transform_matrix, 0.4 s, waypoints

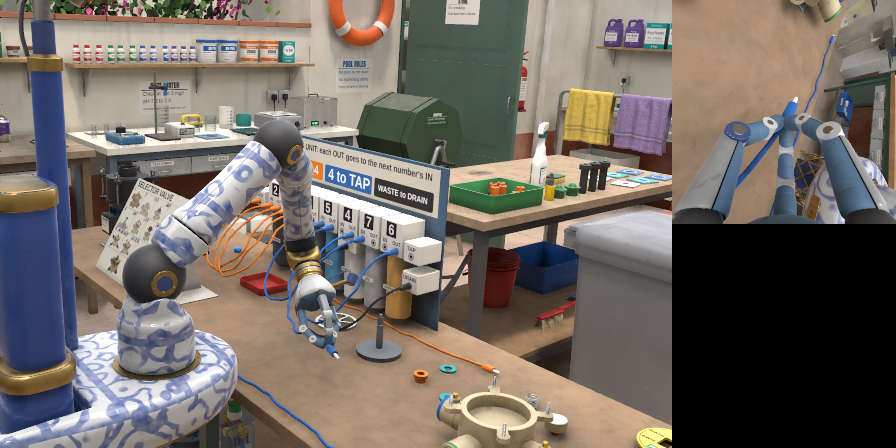R 413 -63 103, -23 -74 -64, -93 -3 38, 2, tips 0 -8 146, 6 4 145, -8 8 147. Base. Camera -477 -1169 741, 61 75 -26, 78 -62 4
matrix: 0.298 -0.926 -0.233 0.413 -0.677 -0.033 -0.735 -0.063 0.673 0.377 -0.637 0.103; gripper: 0.002; thumb: 0.000 -0.008 0.146; index: 0.006 0.004 0.145; middle: -0.008 0.008 0.147
base: 0.000 0.000 0.000

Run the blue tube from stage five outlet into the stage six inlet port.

matrix: 0.545 -0.834 0.088 0.461 -0.458 -0.384 -0.802 -0.031 0.702 0.396 -0.591 0.180; gripper: 0.000; thumb: 0.000 -0.003 0.144; index: 0.003 0.002 0.143; middle: -0.003 0.001 0.143
